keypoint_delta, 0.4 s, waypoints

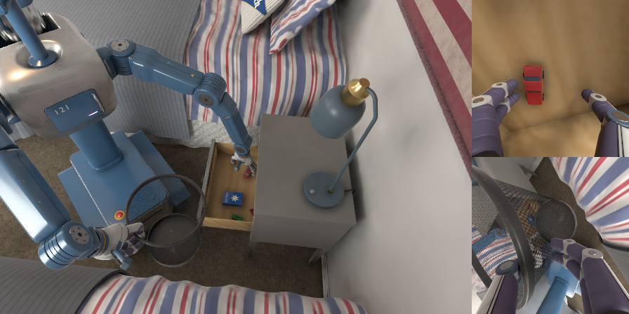R -254 774 253, 30 89 35, -58 46 -67, 0, tips 0 -9 144, 12 8 145, -12 8 145. L 63 1225 771, 6 99 9, -86 0 50, 99, tips 0 58 146, 12 -58 147, -12 -57 146. Camera 1256, 1 83 56, 100 -2 0

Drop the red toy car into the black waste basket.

R499499499499500499504496506t500521488i500487494m500486494 L500512498528499490479498518t500490500i500519500m500521500
